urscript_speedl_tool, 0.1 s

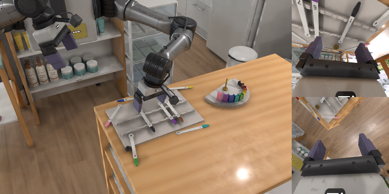R -242 432 725, 33 94 -2, -14 3 -99, 94. L 11 676 789, -14 99 8, -83 -7 -55, 94. Base. Camera 768, 0 64 77, 100 0 0

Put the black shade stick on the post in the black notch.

speedl(in_tool([0.000, 0.000, 0.000, 0.00, 0.00, 0.00]), a=5) # right
rq_move(0) # right
speedl(in_tool([0.004, 0.075, -0.001, 0.24, 0.07, 0.35]), a=5) # left
rq_move(0) # left
set_base([0.000, 0.000, 0.00])
